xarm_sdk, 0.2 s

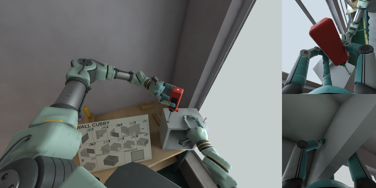R 555 -23 1057, 82 58 1, -1 0 100, 7, tips 0 -18 144, 4 7 145, -5 8 143. L 483 54 1217, -24 -96 -14, -97 24 1, 29, tips 0 39 146, 4 -13 140, -5 -13 139. Base. Head 28 36. Camera 101 41 1505, 71 38 -59, 47 -88 0
right.set_servo_cartesian([555.0, -22.6, 1056.8, 89.7, 0.1, 125.2])
right.set_gripper_position(44)
right.move_thumb(0.0, -17.7, 144.4)
right.move_index(3.7, 7.3, 144.7)
right.move_middle(-5.0, 7.6, 142.6)
left.set_servo_cartesian([482.7, 53.5, 1217.2, 175.7, -81.8, -99.7])
left.set_gripper_position(174)
left.move_thumb(0.0, 39.2, 145.6)
left.move_index(4.0, -13.5, 140.4)
left.move_middle(-4.9, -13.5, 139.4)
base.move(0.0, 0.0, 0.0)
head.move(27.9, 36.1)

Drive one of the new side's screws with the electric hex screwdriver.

right.set_servo_cartesian([556.0, -22.3, 1051.7, 90.2, 0.1, 125.4])
right.set_gripper_position(301)
right.move_thumb(0.0, 20.7, 114.6)
right.move_index(-36.4, -21.1, 89.4)
right.move_middle(32.7, -18.7, 94.5)
left.set_servo_cartesian([483.6, 55.1, 1212.2, 167.7, -82.5, -93.2])
left.set_gripper_position(168)
left.move_thumb(0.0, -9.1, 119.2)
left.move_index(-26.4, 15.2, 101.9)
left.move_middle(24.8, 14.0, 103.9)
